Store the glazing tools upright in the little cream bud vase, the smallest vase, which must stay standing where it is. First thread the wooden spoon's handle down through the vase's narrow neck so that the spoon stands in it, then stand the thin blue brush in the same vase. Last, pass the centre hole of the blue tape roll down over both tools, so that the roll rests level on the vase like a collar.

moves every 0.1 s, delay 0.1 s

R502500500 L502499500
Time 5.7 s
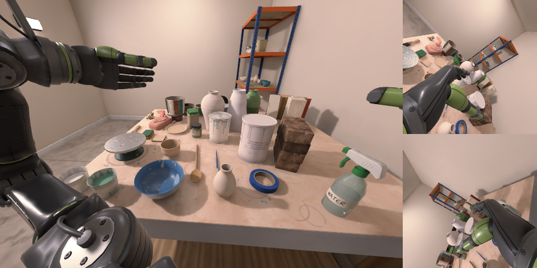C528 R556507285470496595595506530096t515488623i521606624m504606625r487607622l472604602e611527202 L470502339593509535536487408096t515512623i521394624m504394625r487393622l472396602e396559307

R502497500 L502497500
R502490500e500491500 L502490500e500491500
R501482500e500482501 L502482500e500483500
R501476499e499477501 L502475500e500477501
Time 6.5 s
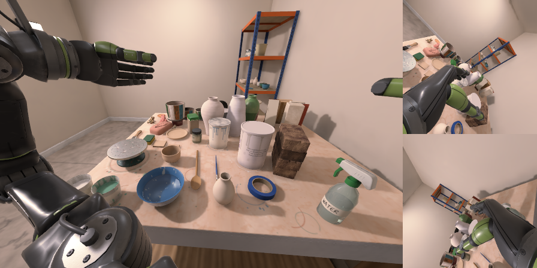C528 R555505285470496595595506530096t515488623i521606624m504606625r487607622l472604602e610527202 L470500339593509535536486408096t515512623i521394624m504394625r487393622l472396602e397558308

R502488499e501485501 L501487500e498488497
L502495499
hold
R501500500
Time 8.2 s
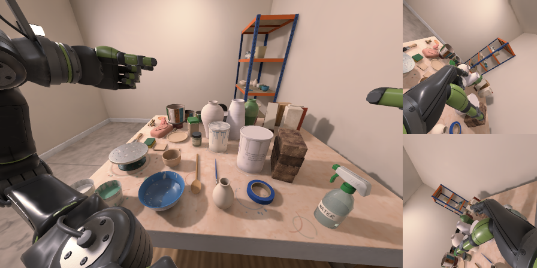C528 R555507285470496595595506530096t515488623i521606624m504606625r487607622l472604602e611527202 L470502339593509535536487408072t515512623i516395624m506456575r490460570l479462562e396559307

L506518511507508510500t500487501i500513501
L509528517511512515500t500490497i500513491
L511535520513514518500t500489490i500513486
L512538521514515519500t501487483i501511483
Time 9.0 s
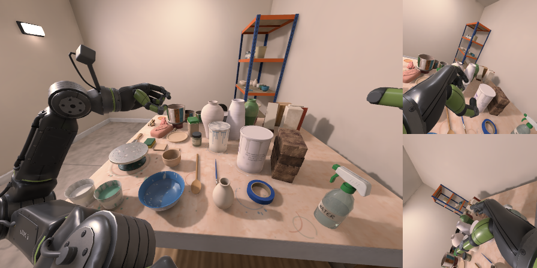C528 R555507285470496595595506530096t515488623i521606624m504606625r487607622l472604602e611527202 L478529353590543508495527404025t517482608i517427608m506456575r490460566l479461559e395577300

L513538521514516520500t500496499i500503500m500500499r501500500l500499500e505505510
L513538521514516520500i500504500
L513538520515515520500m500500501r500500501l500500501
L514538519515515519500i500501500
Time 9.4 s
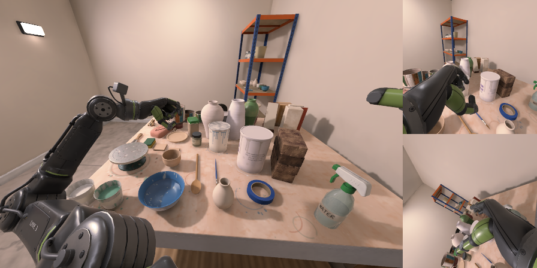C528 R555507285470496595595506530096t515488623i521606624m504606625r487607622l472604602e611527202 L482547362575566500463541416019t516477606i517430608m506456573r491460566l479460559e397579303

L514539519515516519500t500494498i501507497m500500499r499500498l500500499
L514538520515516520500t500499500i500499500m500500501r499500500l500501500
L514538520515516520500i500498500r500500501e508492519
L514539519515515519500m500500501r500500501e509490519
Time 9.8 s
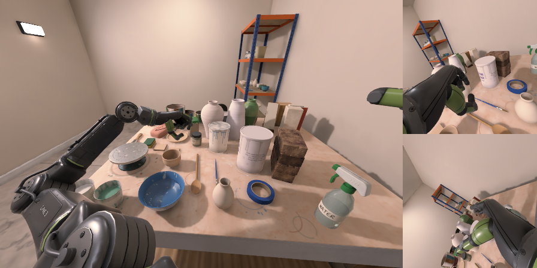C528 R556507285470496595595506530096t515488623i521606624m504606625r487607622l472604602e611527202 L487565370553585501434542438015t517474606i517433607m506457574r490460565l478461559e400575309

L513538518515515519500e509489518
L513539518515516520500e511487520
L513539517515516519500e512486520
L512540515514516519500e512488518
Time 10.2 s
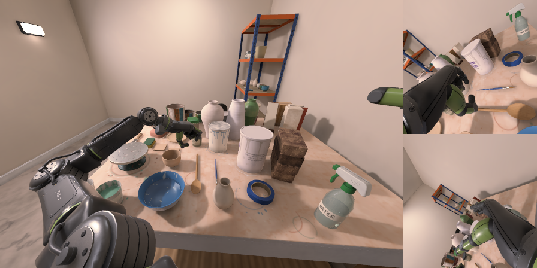C528 R556507285470496595595506530096t515488623i521606624m504606625r487607622l472604602e611527201 L492583379529595511411531465018t516476607i517430607m506457575r490460566l478461560e404570318

L510540512514515519500
L509540508515515519500
L506538504513514517500
L503528501510511512500
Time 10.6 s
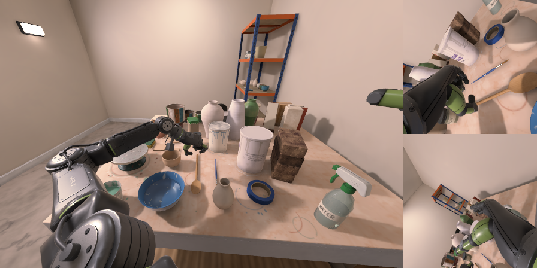C528 R556507285470496595595506530096t515488623i521606624m504606625r487607622l472604602e611527201 L495601384506596527401509492018t516476607i517430607m506457575r490460566l478461560e409566325

L501517499506506507500
L500507498503502503500
hold
L501498499500500500500
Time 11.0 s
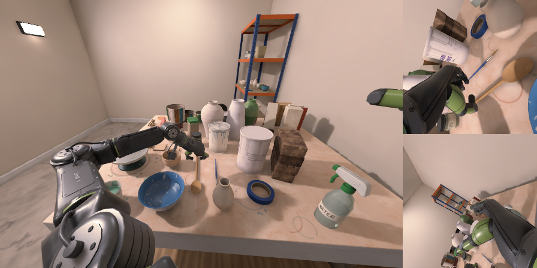C528 R556507285470496595595506530096t515488623i521606624m504606625r487607622l472604602e611527201 L495608385500594534400500500018t516476607i517430607m506457575r490460566l478461560e410564327

L501498499
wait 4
L501498499
hold
hold
L500498498
hold
L500499499
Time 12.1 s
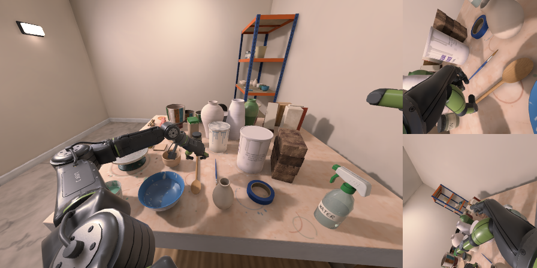C528 R556507285470496595595506530096t515488623i521606624m504606625r487607622l472604602e611527201 L495608385500594534400500500018t516476607i517430607m506457575r490460566l478461560e410564327

L499505495
L498512489
L497519485
L497522485500499500500
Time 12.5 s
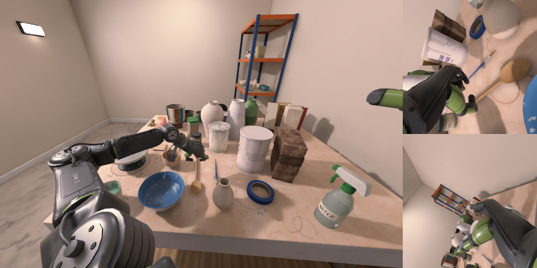C528 R556507285470496595595506530096t515488623i521606624m504606625r487607622l472604602e611527201 L494610383500594534400500500018t516476607i517430607m506457575r490460566l478461560e409565325

L498522489
L500520494e499505498
L500518498e500503500
L500515499
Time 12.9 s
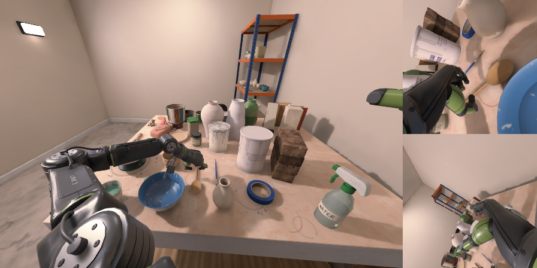C528 R556507285470496595595506530096t515488623i521606624m504606625r487607622l472604602e611527201 L493620378499594534400500499018t516476607i517430607m506457575r490460566l478461560e407566323

L501509499
L501502499
hold
hold
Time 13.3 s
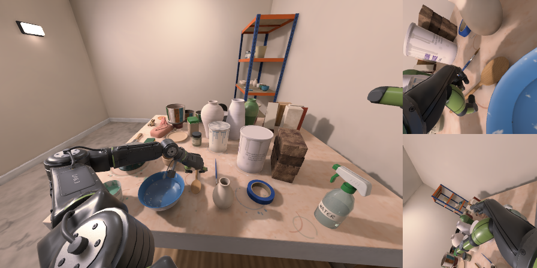C528 R555507285470496595595506530096t515488623i521606624m504606625r487607622l472604602e611527201 L493624378500594534400500499018t516476607i517430607m506457575r490460566l478461560e408565324

hold
L500500499
L500502500
L500504500
L500504499
L500504499
